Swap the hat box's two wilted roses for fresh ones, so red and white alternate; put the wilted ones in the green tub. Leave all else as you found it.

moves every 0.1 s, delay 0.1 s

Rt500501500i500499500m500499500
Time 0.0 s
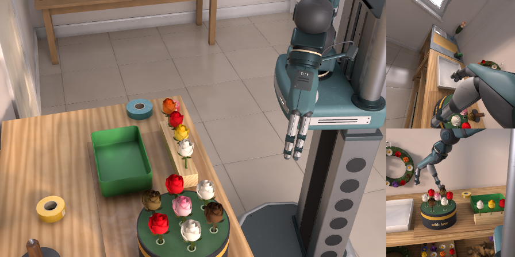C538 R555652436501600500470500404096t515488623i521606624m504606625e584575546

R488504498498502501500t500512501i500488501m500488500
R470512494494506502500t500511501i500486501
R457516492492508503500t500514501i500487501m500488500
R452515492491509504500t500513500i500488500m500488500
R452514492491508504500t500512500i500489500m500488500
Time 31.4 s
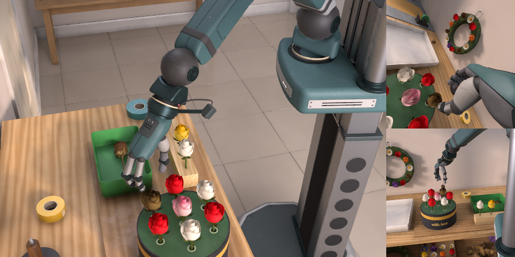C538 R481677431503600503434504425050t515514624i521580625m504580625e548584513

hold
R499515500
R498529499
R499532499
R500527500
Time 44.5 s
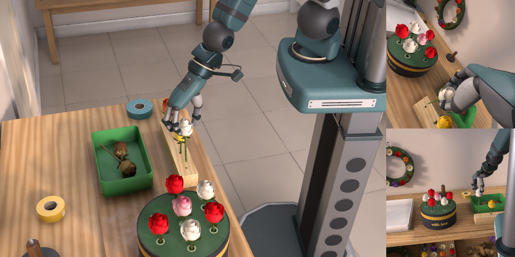C538 R497681483503600502421503439034t515520624i521568625m504569625e566565541

R489466459500494500500
R488470456500494500500
R487475453500495500500
R487479451500495500500
R487484449500495500500
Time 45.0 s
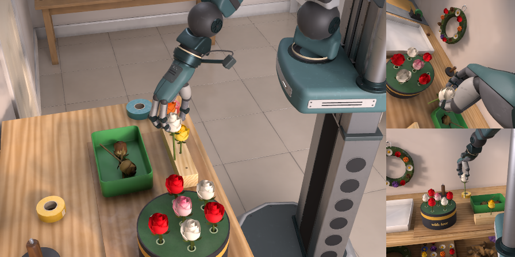C538 R490665461503600503427504432033t515520624i521568625m504569625e562568533

R486491448499495500500
R486501449499496500500
R488518456499496500500t501504500i500497499m500497499
R491531465499497501500
R495529479
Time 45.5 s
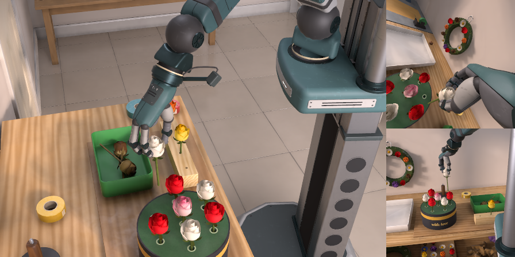C538 R482666435503600504433505426033t515520624i521567625m504569625e551581517

R499521492
R500512499
R500506501
hold
hold
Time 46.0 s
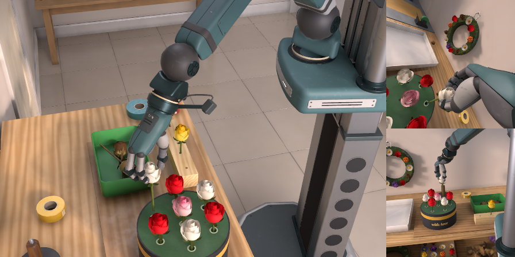C538 R481675431502600502434503425032t516520624i521567625m504568625e549583514

R501500500
hold
R500501500
R501505500501498501500
R502509499501497501500
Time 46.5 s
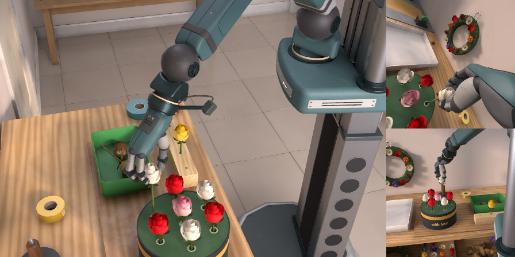C538 R481675431502600502434503425032t516520624i521567625m504568625e549584514

R502513499
R500515499
R500517500t499504499m500499500
R500519501
R500523500
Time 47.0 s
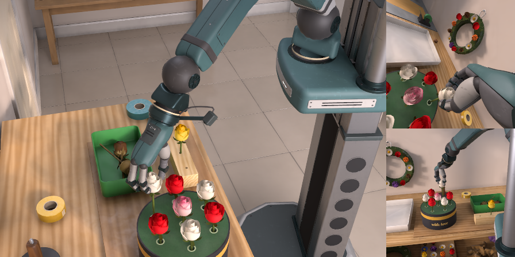C538 R482683431501600503436504424032t515521624i521567625m504568625e547587511

R500525500
R500523501
R500517501
R500510501
R500503500
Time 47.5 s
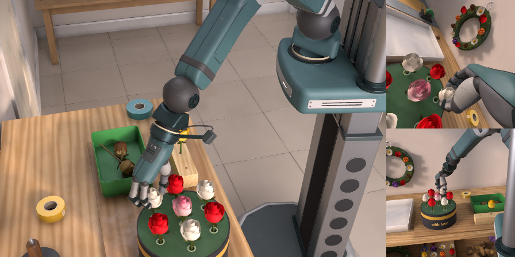C538 R482694431501600503435503424032t515521624i521567625m504568625e545591509

hold
hold
R500499500t500502500i500499500m500499500
R500498500t500499500i500499500m500499500
Rt500498500i500502500m500502500
Rt500496500i500504500m500505500
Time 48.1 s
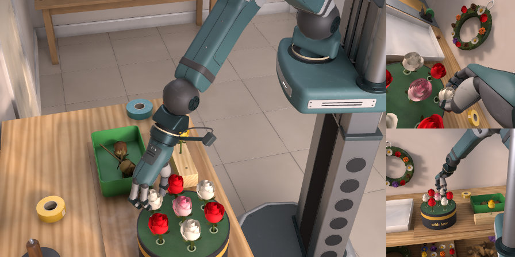C538 R482694431501600503435503424034t515519624i522567625m504569625e545591509

Rt500492500i500512500m500511500
Rt500494500
Rt500498500
R500499500
R500486500
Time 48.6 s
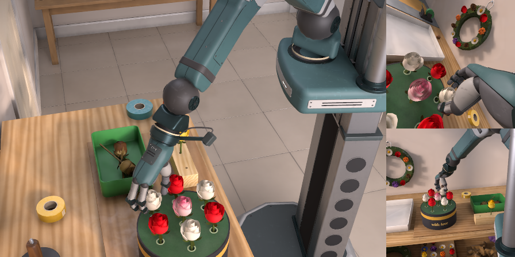C538 R482694431501600503435503424051t515514624i522579625m504579625e545591509

R500469500t500498500i500503500m500503500
R502457502497500503500t500494500i500506500m500506500
R504453504493500506500t500497500i500503500m500503500
R508452510491500508500t500490500i500510500m500510500
R513454516490500509500t500497500i499503500m500502500
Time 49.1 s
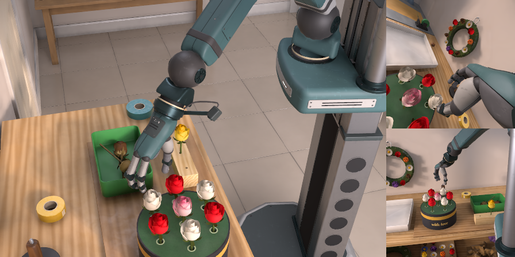C538 R483673432494600495436492424061t515509624i522585625m504585625e553579518

R517456521491500508500t500488500i499512500m500512500
R519459523492500507500
R513473516495500505500
R505490506498500502500
hold
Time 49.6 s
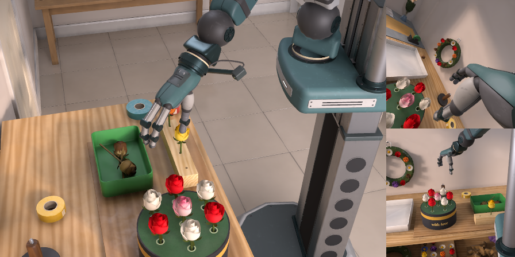C538 R490656441483597482438475426085t515497624i521596625m504597626e564568531

hold
hold
hold
hold
hold
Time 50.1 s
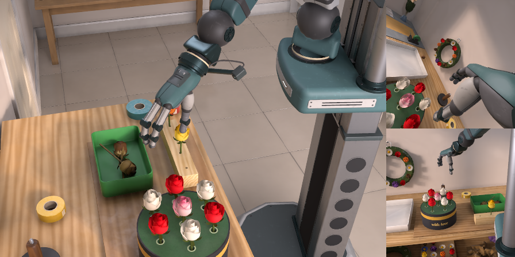C538 R490656440483597483438476426085t515497624i521596625m504597625e564568531

hold
hold
hold
hold
hold
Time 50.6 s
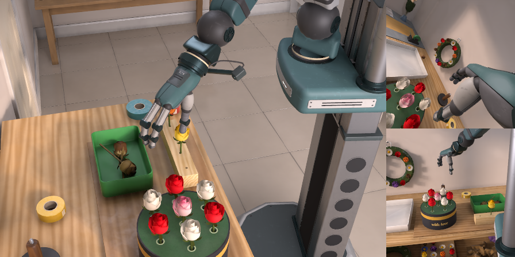C538 R490656440483597483438476426085t515497624i521597625m504597625e564568531

hold
hold
hold
hold
hold
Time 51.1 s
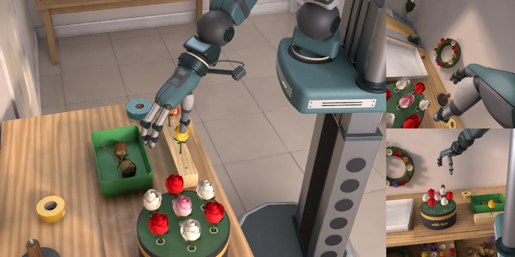C538 R490656440483597483438476426085t515497624i521596625m504597625e564568531

done
